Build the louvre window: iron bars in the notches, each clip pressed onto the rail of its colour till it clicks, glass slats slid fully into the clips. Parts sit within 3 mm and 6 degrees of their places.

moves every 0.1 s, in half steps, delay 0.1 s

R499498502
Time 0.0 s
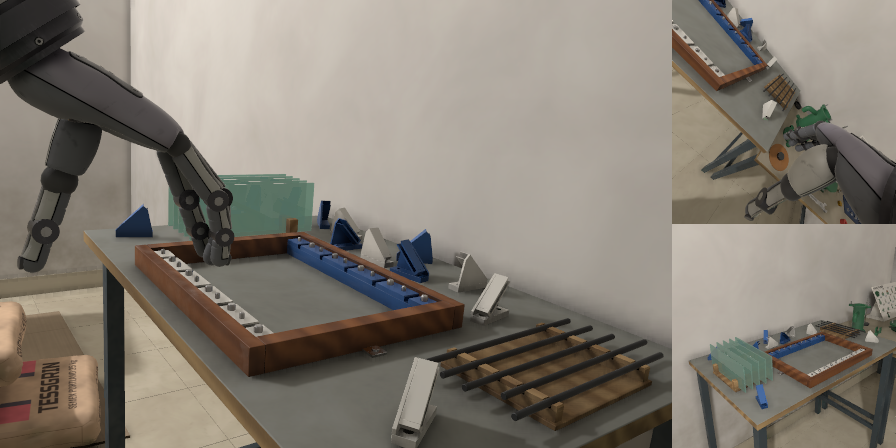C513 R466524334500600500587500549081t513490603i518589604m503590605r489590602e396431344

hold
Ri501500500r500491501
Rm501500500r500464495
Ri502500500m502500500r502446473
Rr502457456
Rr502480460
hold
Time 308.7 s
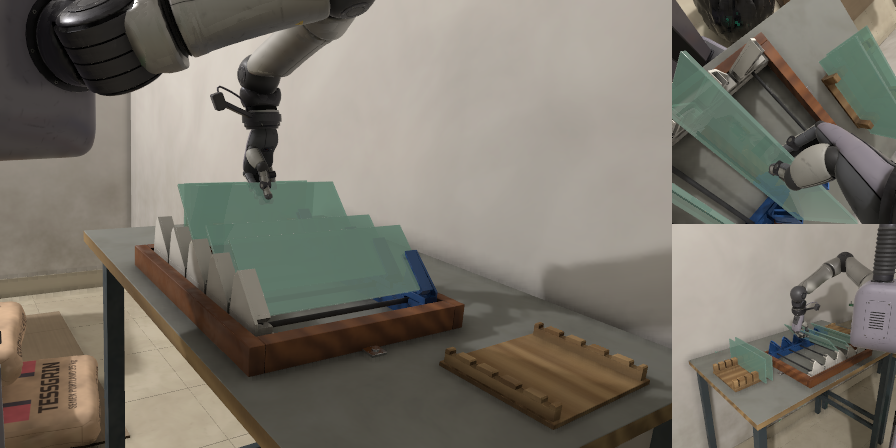C513 R470541484538572442469569565000t512533603i520542605m505544605r492536547e495464436

hold
R502506491
R508516483
R513524477
R514526476t510543466i490471480m498476481
R513526477
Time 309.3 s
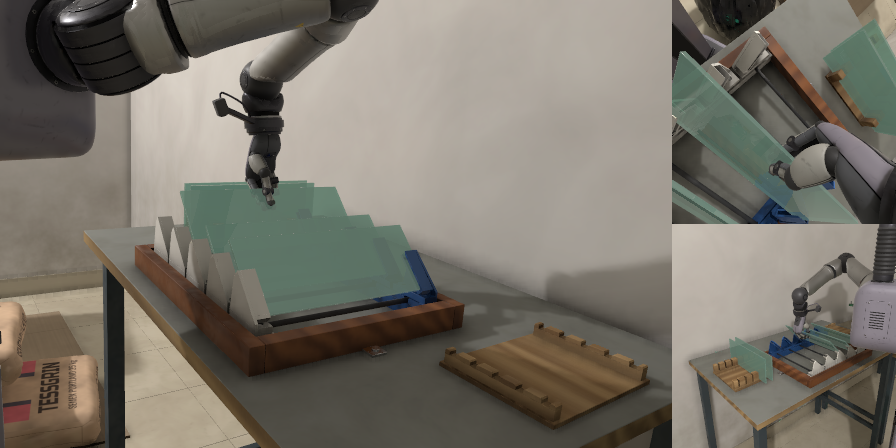C513 R472544482538572442469570565000t512533603i520542605m505544605r492536547e496465434

R512526479
R509522482
R507516485
R504510488
R503506493
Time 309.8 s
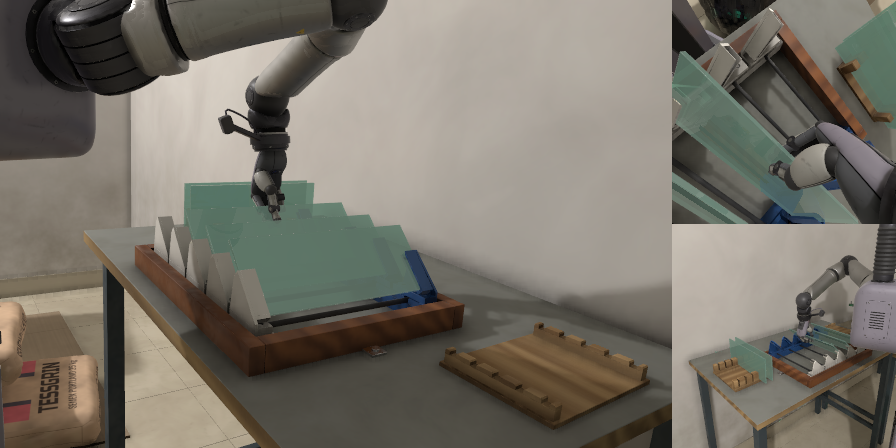C513 R475550477538572442469569565000t512532603i520542605m505544604r492536547e497468430

hold
hold
hold
R500502497t505526487i495484492m499487492
Rt499500500i500499500m500499500
Rt500499500i500501500m500501500
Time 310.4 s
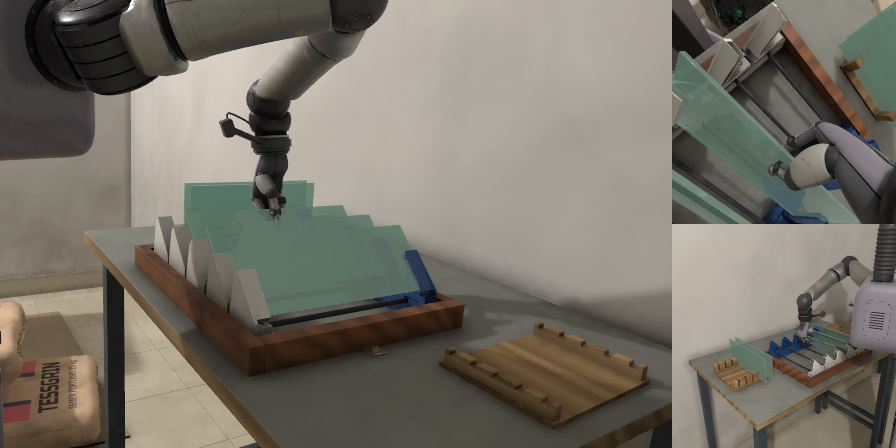C513 R475551476538572442469569565000t512531604i520543606m505544605r492536547e498469429

Rt500498500i500503500m500502500
Rt501497500i500504500m500503500
Rt501495500i501510499m500507500r500500502
Rt501495500i501512499r500497504
Rt501498500i500510498r500498507
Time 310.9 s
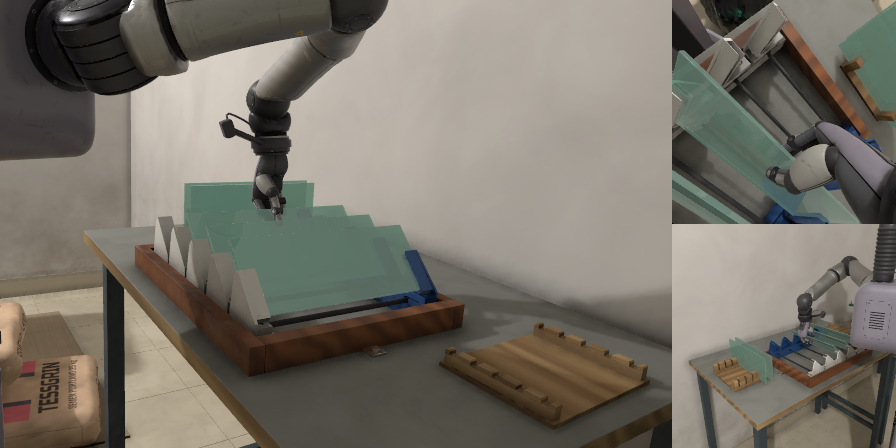C513 R475551476539572442469569565010t512526604i520547606m505550605r492536547e498469429

Ri499504500
Ri499500500r500499506
R496494505i500498500r500500506
R487478516r500500507
R479462529499502502500i500499500r499501506
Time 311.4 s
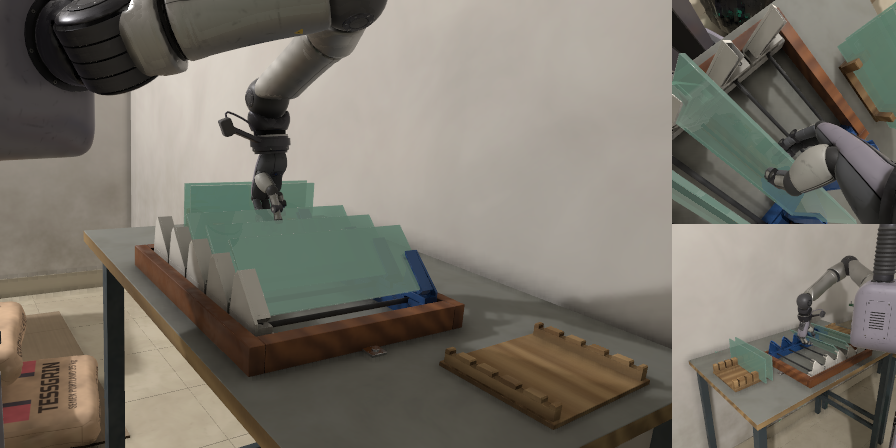C513 R475550477539571442469570565015t513525604i520553605m505553605r492533555e497468430

R471446539r500501501e488478531
R469442555503500503500r500500498e487480536
R468448577511498509500r500500497
R470462601519496515500
R469474619523494519500
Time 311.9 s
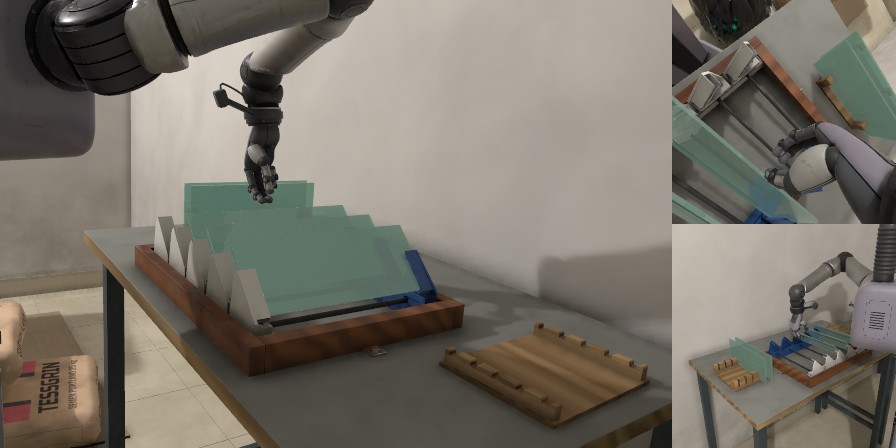C513 R469539489536575444466566567015t513525604i520553605m505553605r492534557e495464437

R467482627525494520500r500500499
R465486629528494520500
R465488629528494520500e481522565
R467488627528494520500e481530565
R467490627526494521500
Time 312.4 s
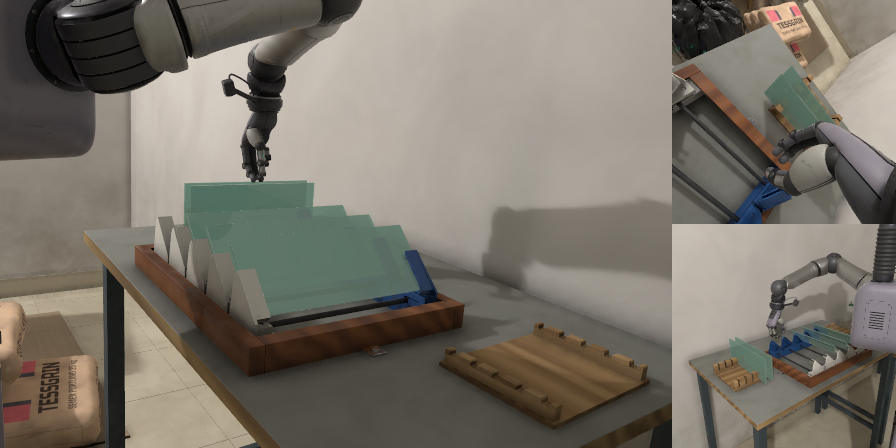C513 R461536521525590464453544577015t513525604i520553605m505553605r491534555e490466454

R467490627526494521500
R467492620526494519500
R471494610523496516500
R477502592520496514500
R481508575517498511500
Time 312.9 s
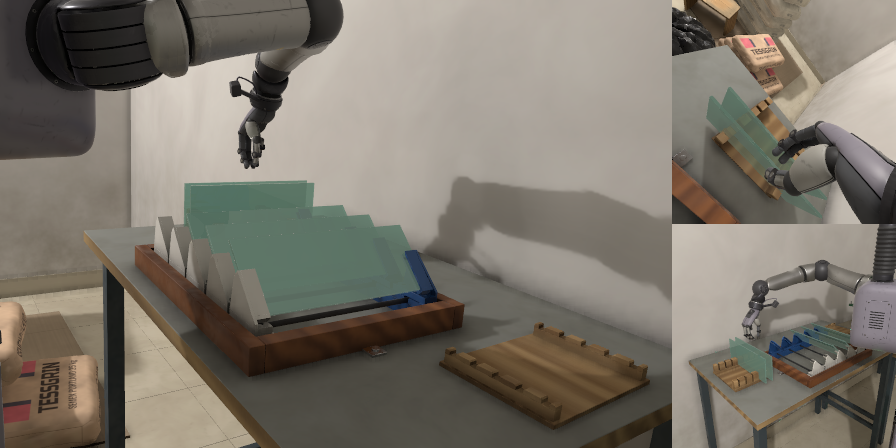C513 R455535545514597480446524580015t513525604i520553605m505553605r491534555e485472465

R487516551512498507500
R490518528
R494516511
R497508503502500501500
hold
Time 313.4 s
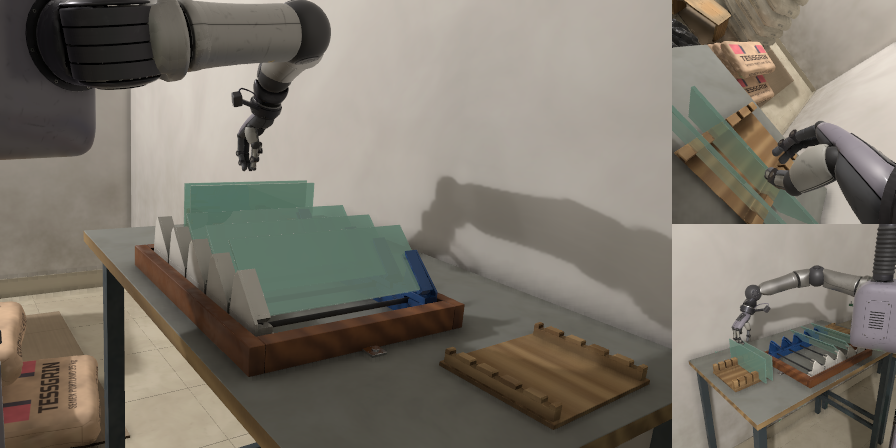C513 R453538554509599486444517581015t513525604i520553605m505553605r491534555e480477472

hold
hold
R497498497
hold
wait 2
R498516499e503516500
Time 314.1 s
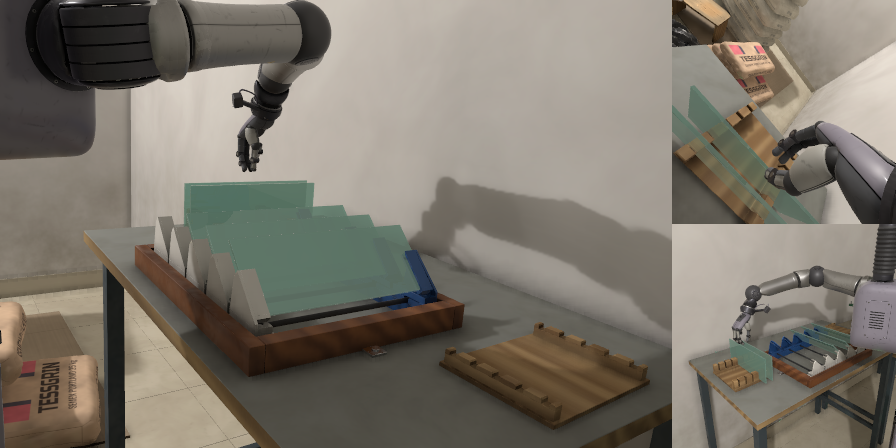C513 R453538554509599486444516581015t513525604i520553605m505553605r491534555e481477472

R498534499
R498550499503500500500
R497552500
R496550499
R496542499
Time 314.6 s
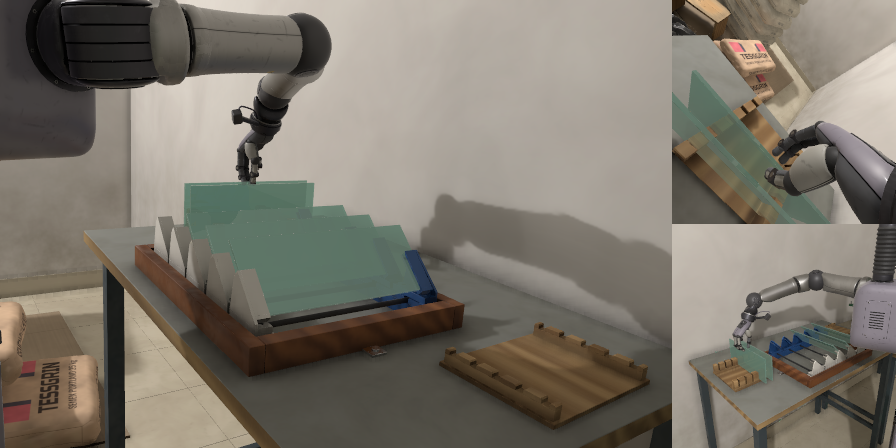C513 R453547554509599487444515581015t513525604i520553605m505553605r491534555e481482472

R497532500
R497520500
hold
R497504497
hold
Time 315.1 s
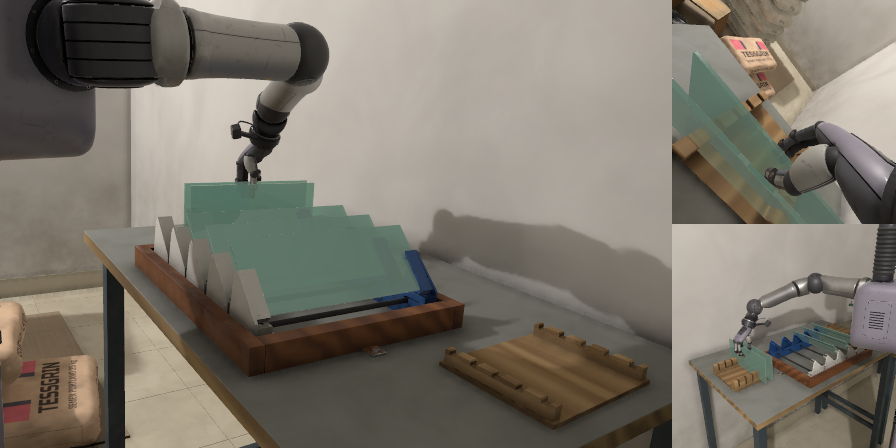C513 R453553554509599488444515581015t513525604i520553605m505553605r491534555e480485473

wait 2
Rt500502500i500497500m500497500
Rt500503500i500496500m500496500
Ri500496500m500496500
Rt500503500i500496500m500496500
Ri500496500m500496500
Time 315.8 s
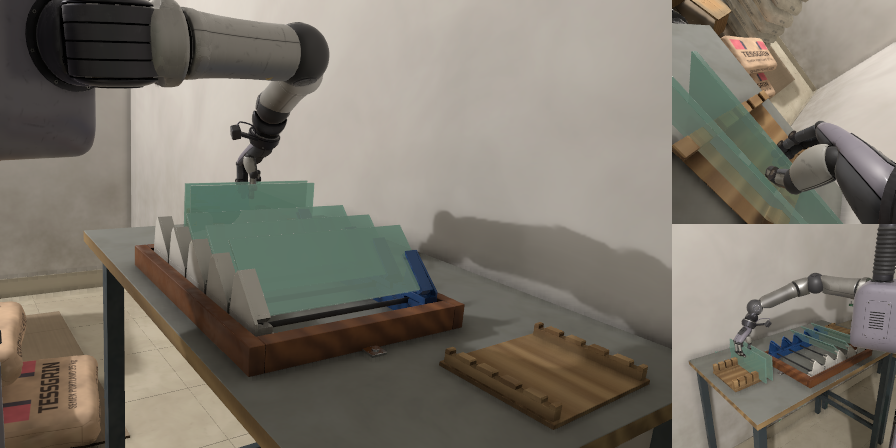C513 R453553554509599488444515581009t513527604i520549605m505549605r491534555e480485473

Rt500503500i500495500m500496500
Rt500498500i500495500m500495500
Rt500504499i499498499m500498499
Rt503524490i497490495m499490494r500500498
R498498499t506541474i495482489m498483487
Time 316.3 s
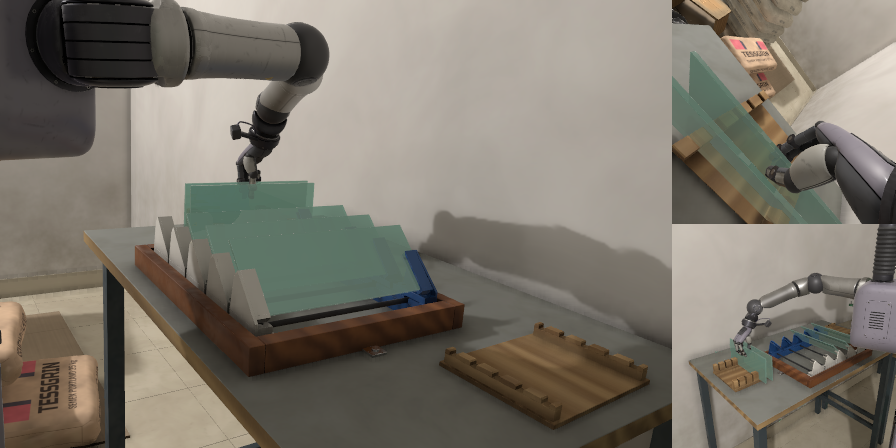C513 R453553554509599488444515581004t513528604i520544605m505544605r491534555e480485473

R498494499502502501500t508545464i495477484m498478483r500500498
R498482499506502505500t508543465i495477485r500500498
R500468497512500507500t508544465i494476485m498477483r500500498
R501454496515500510500r500500498
R499446494517500511500r500500498
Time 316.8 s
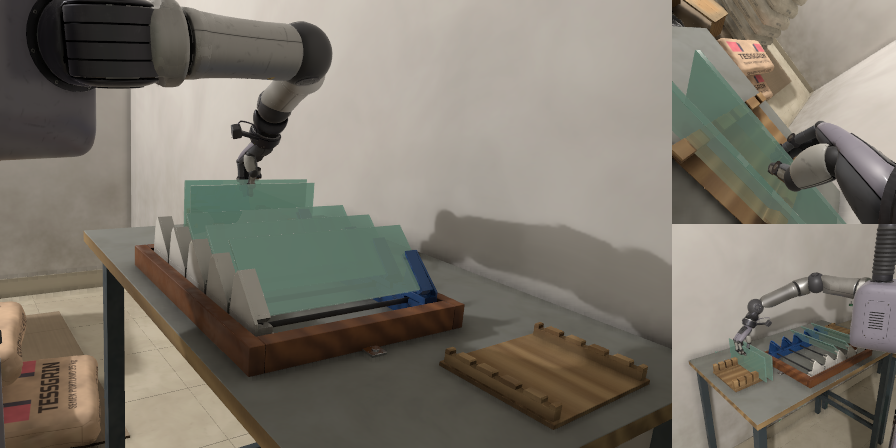C513 R453551554506599491444511582000t513532603i519543604m505544604r491534552e482484471

R496446502515500510500e520496475
R494450508512500507500i494475484r500500498e511496486
R490464510506500505500
R491474508505500504500t508542466i493474483m498476482r500501498
R492484504
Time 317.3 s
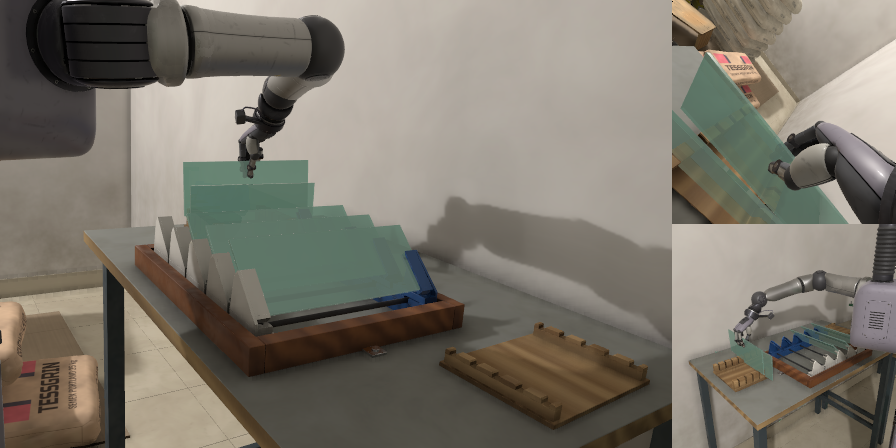C513 R452541555500600501444499583000t513533603i519544605m505544605r491534549e486482467

R496490502
hold
Rr500501499
hold
hold
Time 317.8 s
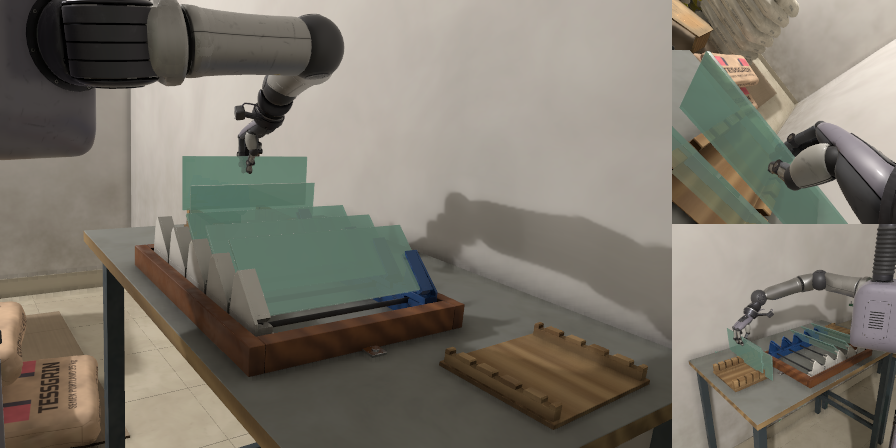C513 R452540556499600502444497583000t514533603i520544605m505544605r491535548e486482467

R497474497
R497448497
R497414497498500499500
R496396492497500497500
R499392473491500492500e498444483
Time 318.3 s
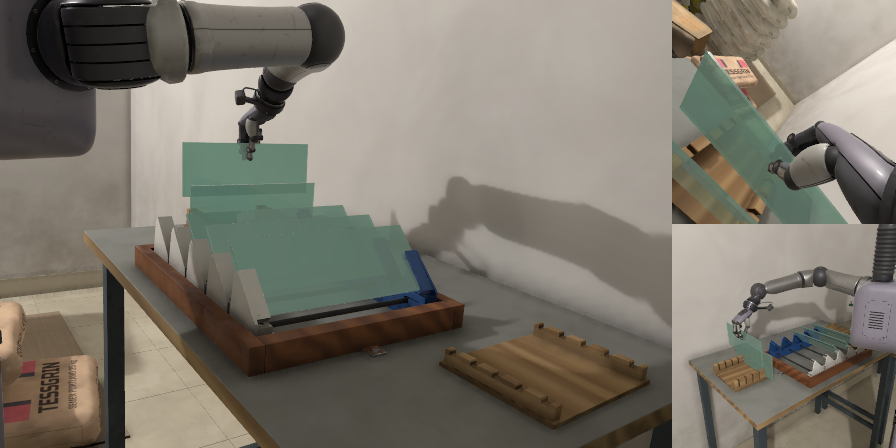C513 R452531556499600502444498583000t514533603i520544605m505544605r491536547e486478466

R500404449483498486500
R503442426475498480500
R504482408469498478500
R505516401466498475500
R505532399464498474500e509478473
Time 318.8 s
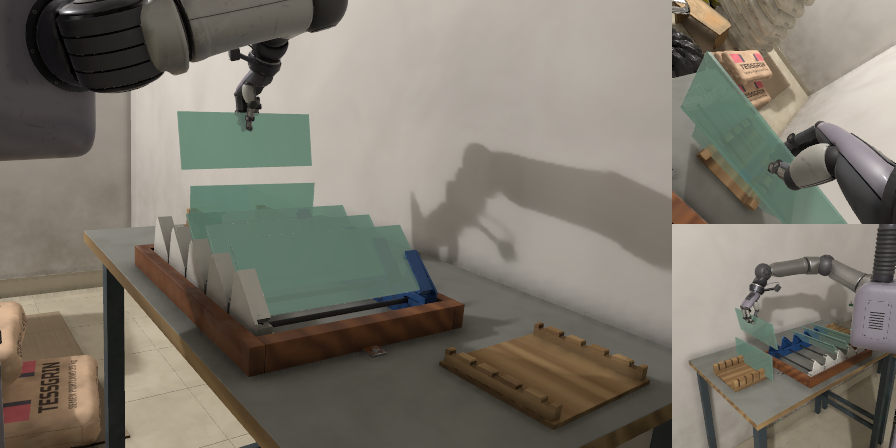C513 R453517542511598486444518581000t514533603i520544605m505544605r491536547e486466461

R505538399464498474500
R504540400466498472500
R504542400464498474500t507542466
R503540404466496475500
R503540413469498478500
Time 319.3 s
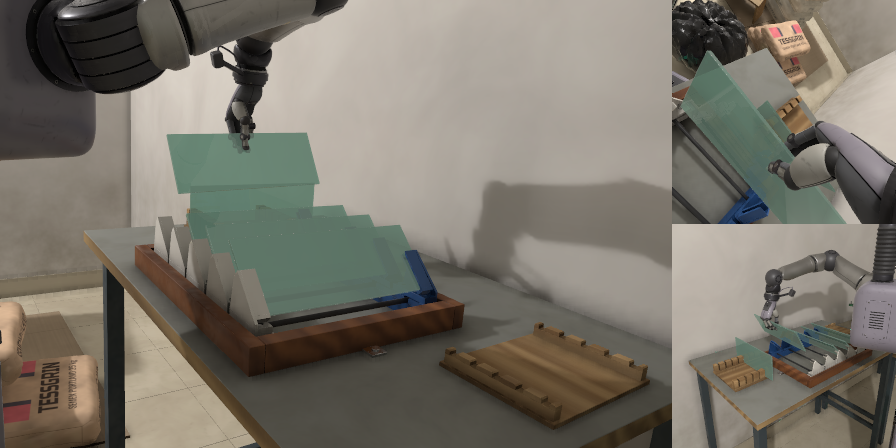C513 R455526519530587462449549571000t514533603i520544605m505544605r491536547e487461456

R502536424474498479500e500498497
R501536442480498484500e500504503
R500534456484498487500
R499528473t506541467
R497520487495500496500
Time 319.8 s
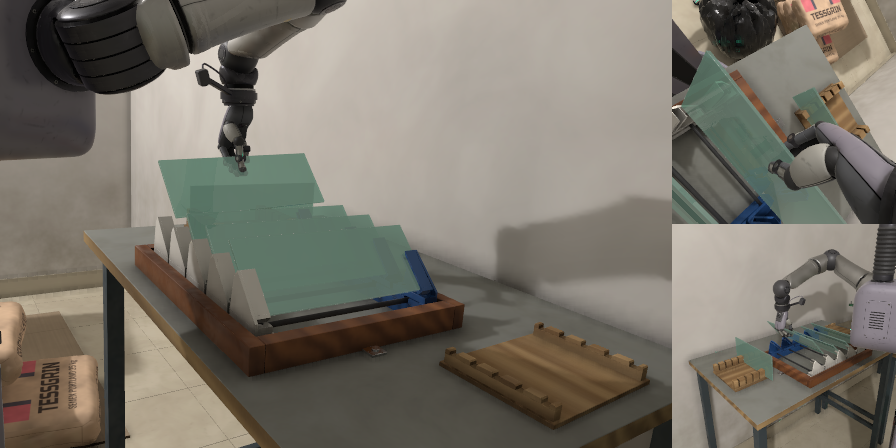C513 R456534504541575448455566560000t514533603i520544605m505544605r491536547e487461455

R497510495
R497504500498500499500
hold
hold
hold
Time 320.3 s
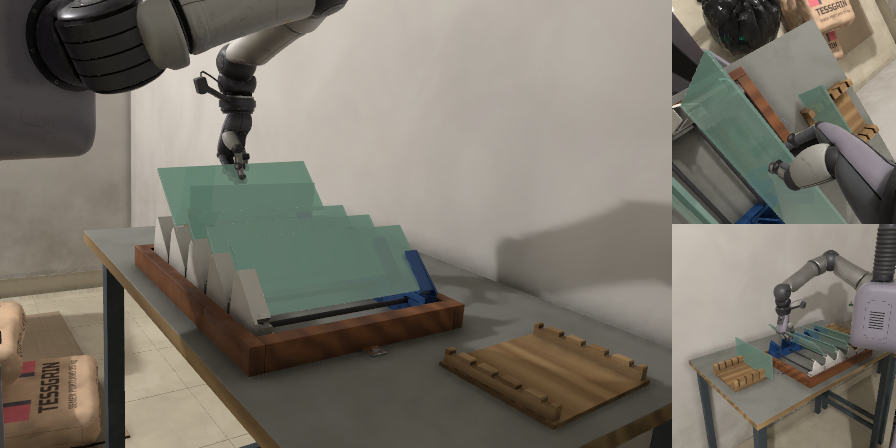C513 R456537503542574447456567559000t513533603i520544605m505544605r491536547e487461456

R498500496498500499500
R501504493497498500500
R502506491
R502506491
R499506492498500499500
R498504490
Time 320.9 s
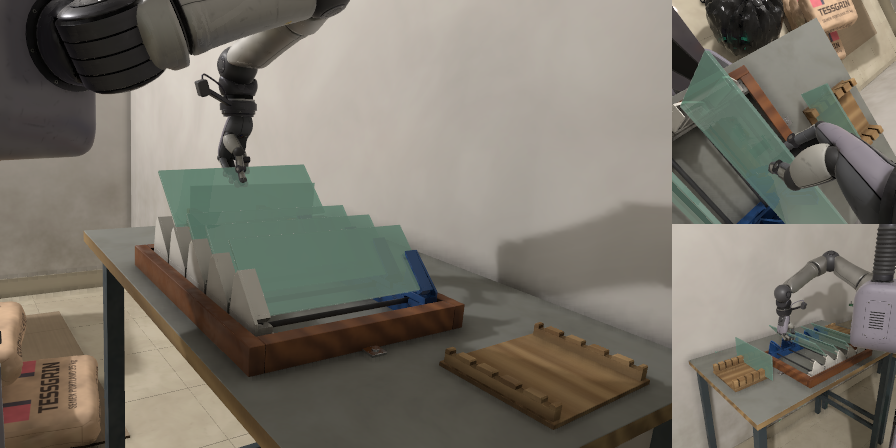C513 R457538502542573447455568558000t513533603i520544605m505544605r491536547e487462455

R498504493497502500500
R502504494499504502500
R504504495497504503500
R505504497497504503500
R505504497
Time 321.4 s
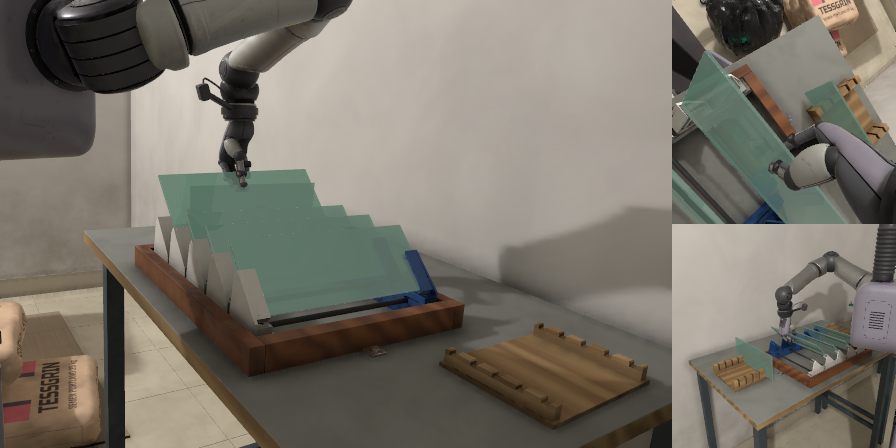C513 R457540500541573445456568558000t513533603i520544605m505544605r491536547e488463455

R505504497499502502500
R504502498499502502500
hold
hold
hold
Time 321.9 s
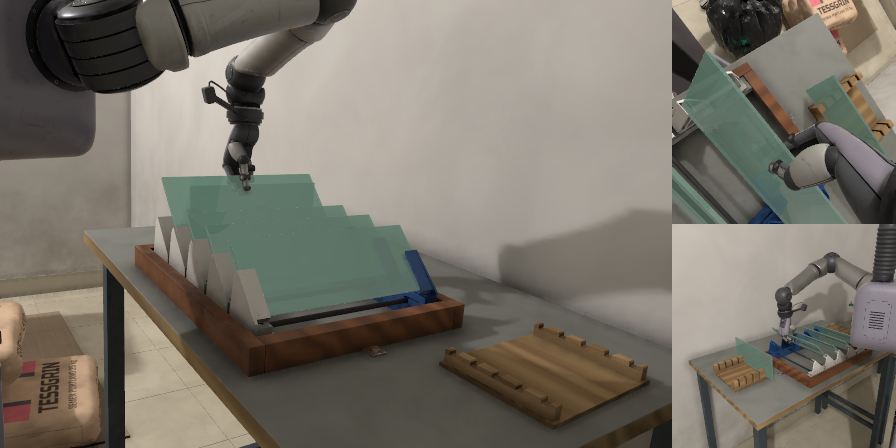C513 R459541500538573444455568558000t513533603i520544605m505544605r491536547e489464454

R502506491
R508516483t506541468m498476481
R513524477
R514526476
R512526476e515518481
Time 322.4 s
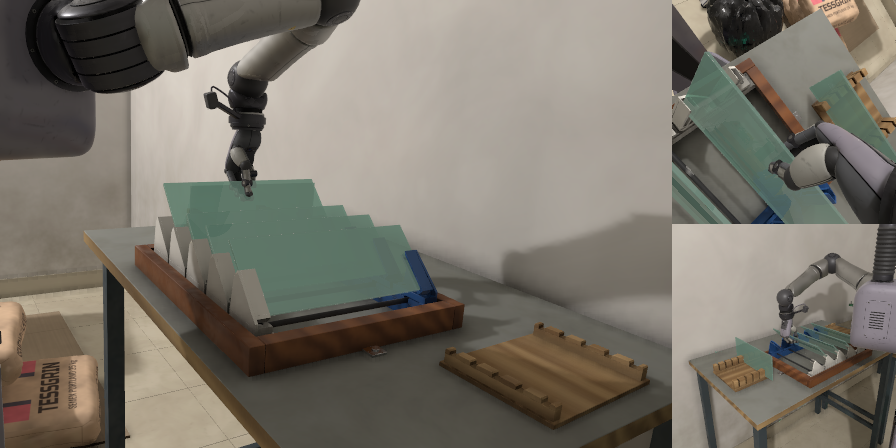C513 R461545497538573444455568558000t513533603i520544605m505544605r491536547e491465451

R512526476
R511520480
R507516485
R503510490
R501506493
